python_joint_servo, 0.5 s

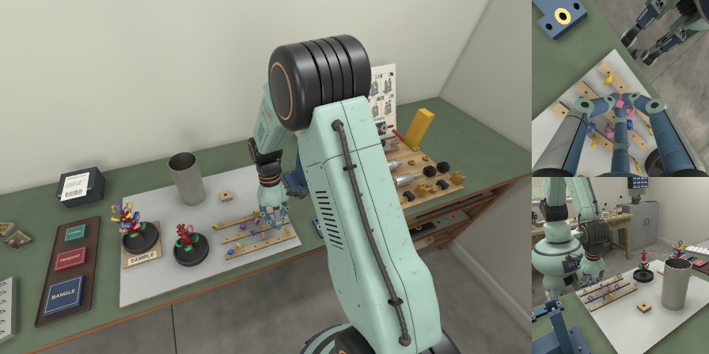R joints 15 35 107 0 52 -112, 363 -111 73, -35 6 -94, -10 99 10, 0, tips 0 -7 146, 6 4 146, -5 3 146. Torso joints 285. Base. Camera 37 164 736, 56 -40 -73, -58 -82 0
arm.servo_j([0.261, 0.611, 1.863, 0.002, 0.906, -1.951])
arm.gripper.move(0.000)
arm.move_thumb(0.000, -0.007, 0.146)
arm.move_index(0.006, 0.004, 0.146)
arm.move_middle(-0.005, 0.003, 0.146)
torso.move(0.285)
base.move(0.000, 0.000, 0.000)

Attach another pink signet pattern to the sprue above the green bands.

arm.servo_j([0.191, 0.540, 1.925, -0.040, 0.884, -1.868])
arm.move_thumb(0.000, 0.001, 0.142)
arm.move_index(-0.004, -0.003, 0.139)
arm.move_middle(0.005, -0.003, 0.139)
